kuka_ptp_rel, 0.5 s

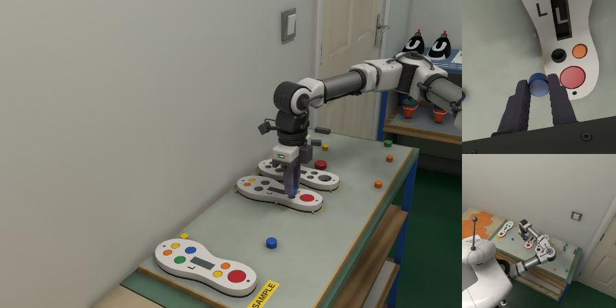R joints 22 98 -86 114 -81 90 -113, 602 261 88, -1 0 -100, 43 -90 -1, 22. Torso joints 571. Base. Camera -97 833 623, 78 -45 -44, -53 -85 -5

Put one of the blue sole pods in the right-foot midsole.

PTP_REL {A1 4.15, A2 -0.84, A3 -1.23, A4 -12.82, A5 -1.41, A6 1.32, A7 -16.56}
GRIP(12.3)
